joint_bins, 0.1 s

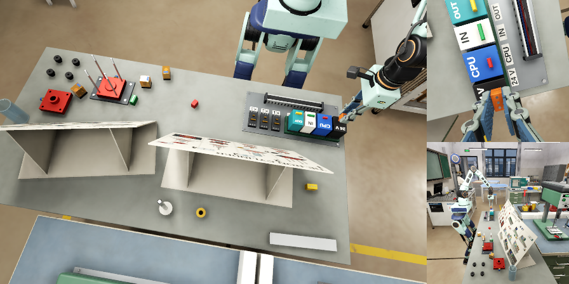R joints -54 30 -29 119 23 37 99, 396 199 115, 0 -1 -100, -100 -1 0, 15. Torso joints 384. Base. Camera 848 -194 778, -39 -1 -92, -16 98 5

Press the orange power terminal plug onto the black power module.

130 129 130 128 129 127 125 0 128 128 128 128
